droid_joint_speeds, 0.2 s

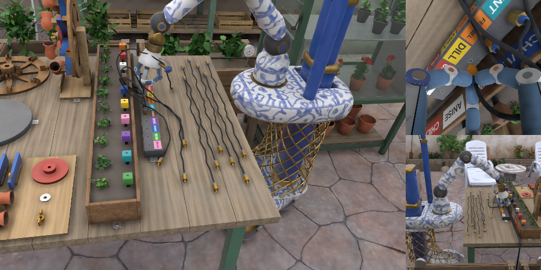R joints -4 31 -1 99 4 36 -9, 597 40 78, 25 4 -97, 95 17 25, 6, tips 0 -11 131, 10 5 132, -10 5 131. Torso joints 494. Base. Camera 677 1229 805, -21 -75 -63, -97 20 9

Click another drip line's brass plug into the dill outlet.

[-0.13, 0.03, -0.13, 0.00, 0.00, -0.03, 0.31, 1.00, 0.000, 0.000, 0.000, 0.000, 0.000, 0.000, 0.000, 0.000, 0.000, 0.000, 0.000, 0.000, 0.00]
